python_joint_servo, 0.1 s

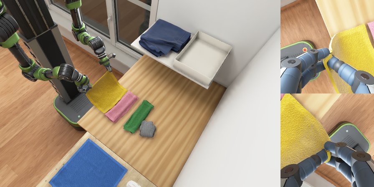R joints -20 -8 131 19 -88 154, 404 -70 170, 0 -1 -100, -63 -77 1, 0, tips 0 -4 144, 12 4 147, -12 1 145. L joints -15 -17 138 -3 -79 165, 399 173 169, 10 19 -98, 91 -41 1, 0, tips 0 6 146, 12 -5 146, -12 -6 147. Torso joints 672. Base. Camera 1077 -370 1241, -30 43 -85, 77 64 5
right.servo_j([-0.342, -0.131, 2.284, 0.329, -1.538, 2.691])
right.gripper.move(0.000)
right.move_thumb(0.000, -0.004, 0.144)
right.move_index(0.012, 0.004, 0.147)
right.move_middle(-0.012, 0.001, 0.145)
left.servo_j([-0.259, -0.299, 2.405, -0.055, -1.372, 2.888])
left.gripper.move(0.000)
left.move_thumb(0.000, 0.006, 0.146)
left.move_index(0.012, -0.005, 0.146)
left.move_middle(-0.012, -0.006, 0.147)
torso.move(0.672)
base.move(0.000, 0.000, 0.000)

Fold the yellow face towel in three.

right.servo_j([-0.347, -0.140, 2.295, 0.326, -1.539, 2.697])
right.move_thumb(0.000, 0.023, 0.126)
right.move_index(0.012, -0.022, 0.132)
right.move_middle(-0.012, -0.019, 0.133)
left.servo_j([-0.261, -0.307, 2.413, -0.056, -1.372, 2.890])
left.move_thumb(0.000, -0.026, 0.125)
left.move_index(0.012, 0.019, 0.132)
left.move_middle(-0.012, 0.019, 0.132)
